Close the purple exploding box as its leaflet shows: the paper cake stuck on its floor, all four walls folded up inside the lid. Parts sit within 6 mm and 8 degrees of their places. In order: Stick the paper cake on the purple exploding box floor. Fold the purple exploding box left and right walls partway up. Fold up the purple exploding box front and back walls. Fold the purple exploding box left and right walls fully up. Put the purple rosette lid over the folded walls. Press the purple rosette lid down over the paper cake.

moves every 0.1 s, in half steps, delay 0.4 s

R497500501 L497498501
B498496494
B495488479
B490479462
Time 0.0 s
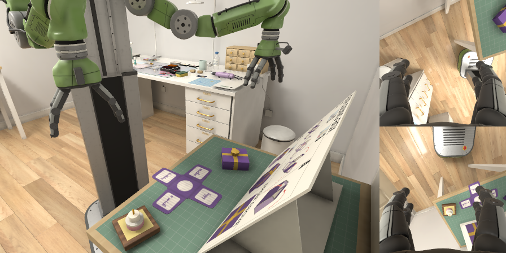C526 R438555371500600500586500551126t518426647i518574647m482574647r482426647e386507425 L571555459500600500414500449126t518574647i518426647m482426647r482574647e496506470

B487474453
B488475456
B492482470
hold
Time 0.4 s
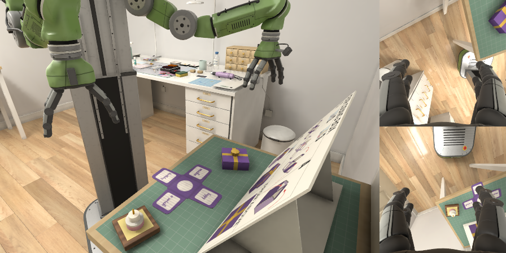C526 R433555370499600500588501547126t518426647i518574647m482574647r482426647e383507426 L569556453499600500412499453126t518574647i518426647m482426647r482574647e494506468

hold
hold
hold
hold
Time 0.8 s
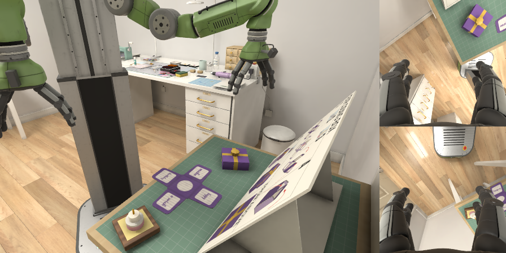C526 R408556368501600500593499537126t518426647i518574647m482574647r482426647e367507430 L552554436501600500407501463126t518574647i518426647m482426647r482574647e482506459

hold
hold
hold
hold
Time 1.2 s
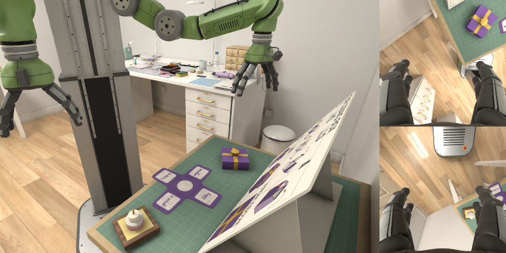C526 R413555369499600500593501538126t518426647i518574647m482574647r482426647e368507430 L557556437499600500407499462126t518574647i518426647m482426647r482574647e483506459

hold
R518514503492482510500 L486508480500504500500t500498500i500502500m500502500r500498500
R528532504485462518500 L463510456500510500500t500493500i500507500m500507500r500493500
R533548508477442526500 L439512434500516500500t500488500i500512500m500512500r500488500
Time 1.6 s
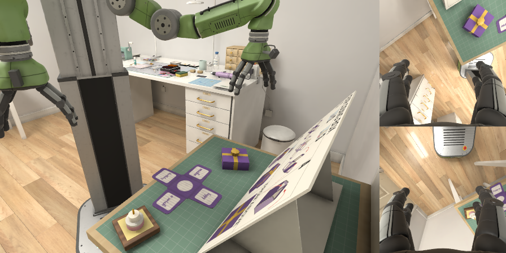C526 R410555368500600500593500537126t518426647i518574647m482574647r482426647e367507430 L554555436500600500407500463126t518574647i518426647m482426647r482574647e482506459

R535556509473432531500 L427514421500520500500t500489500i500511500m500511500r500489500
R537562510469426536500 L423518415500520500500t500491500i500511500m500511500r500489500
R537560510467426537500 L426520414497520501500t500494500i500511500m500511500r500489500
R533558508467426537500 L427522415497522501500t500495500i500511500m500511500r500489500
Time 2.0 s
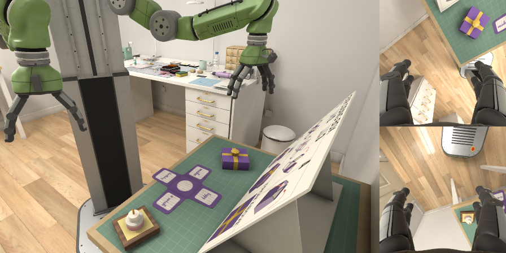C526 R415560369491599492584511553126t518426647i518574647m482574647r482426647e368508429 L551557430500600500406500467123t518569647i518431647m482431647r482569647e480506458

R529556507467428537500e495510502 L427522415497522501500t500495500i500511500m500511500r500489500e485512490
R525554503467428537500e493514502 L426520414497522501500t500494500i500511500m500511500r500489500e489510485
R522548500467428537500e493510502 L425520416497520501500t500492500i500510500m500510500r500490500e493508480
R521542495467428537500e493502502 L425520416499520502500t500492500i500505500m500505500r500495500e497508475
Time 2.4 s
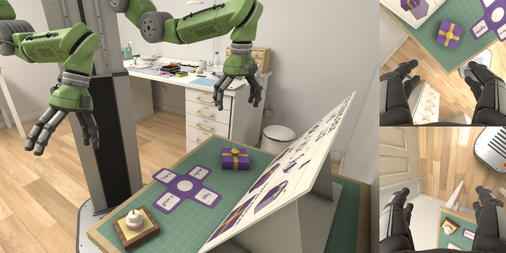C526 R423572369478590462539544581126t518426647i518574647m482574647r482426647e368513428 L535561412500600501402500482097t518557647i518445647m482445647r482555647e473508457

R523538496467426537500 L426520414497520501500t500491500i500504500m500504500r500496500
R529534498468426539500 L426522414497522501500t500496500i500501500m500501500r500499500
R534530500468426539500 L426522414498522499500t500497500i500511499m500511499r500489499
R541526505469426537500 L426520414499520502500i500501500m500501500r500499500
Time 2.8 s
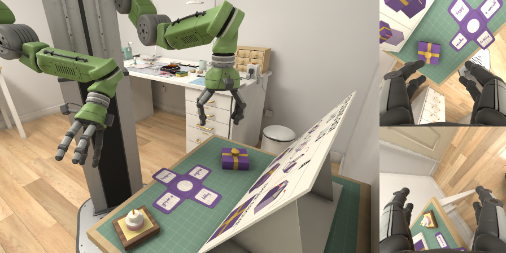C526 R429583369483571431481566573126t518426647i518574647m482574647r482426647e368515429 L519566394500600501400500497077t518550647i518457647m482457647r482543647e470510454

R546524513469428537500 L427520415499520502500t500496499i500504499m500504499r500496499
R554522522469426537500 L427520415497520501500t500497500i500496500m500496500r500504500
R561518530469426537500 L427522415497520501500
R567516538469426537500 L426522414497520501500t500499500
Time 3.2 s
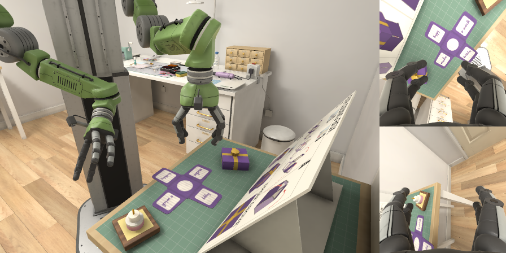C526 R436589367508550414432565532126t518426647i518574647m482574647r482426647e366517429 L504571376501600501401501513065t518544647i518463647m482463647r482537647e470510446

R570514546467426537500 L426522414497520501500
R571512555466426539500 L428522413497520501500
R570510558465430536500 L431520416497520501500
R558506550470444527500 L446516435498518499500
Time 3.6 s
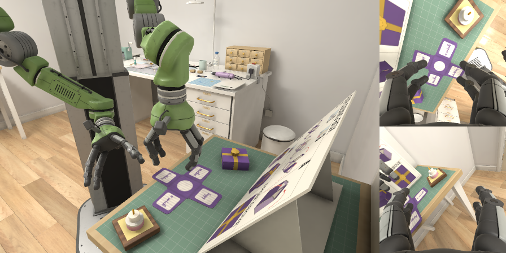C526 R450593372541537417413544477126t518426647i518574647m482574647r482426647e365520429 L488576357500600501404500527064t518540647i518461646m482461646r482539646e469509433

R540504536478458519500 L462512454498514499500
R520502520487476512500e493510502 L479506475497508501500e496488477
L493502491497504501500
hold
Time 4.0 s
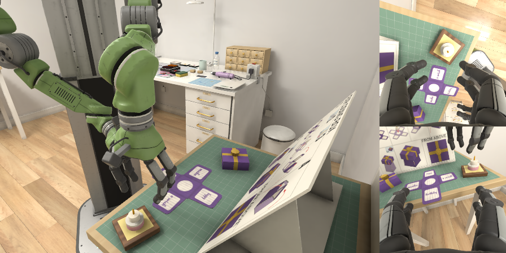C526 R466596384570534437430510429126t518426647i518574647m482574647r482426647e366522429 L473581339500600501409499541064t518540646i518460646m482460646r482540646e466505416

hold
L501498503
hold
hold
